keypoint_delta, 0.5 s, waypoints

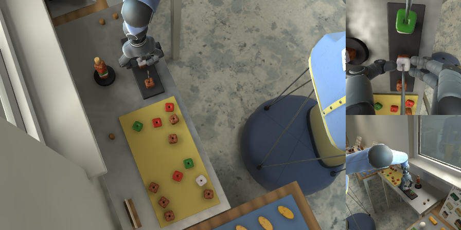R -112 1299 582, 0 100 0, 94 0 35, 28, tips 0 -26 158, 15 25 160, -15 24 160. Base. Camera 1342, 0 96 28, 100 0 0

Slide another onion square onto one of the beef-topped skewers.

R500500500495500498505500502t500496500i500504500m500504500 B500500500
